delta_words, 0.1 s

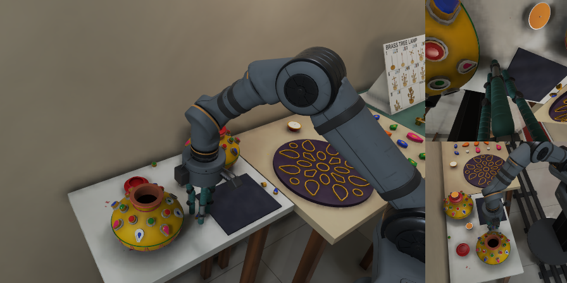R 13 646 567, 0 100 0, -13 0 99, 30. Base. Camera 1426, 4 59 81, 100 -7 0

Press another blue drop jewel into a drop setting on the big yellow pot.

R down 2 tipaway 0 B500500500
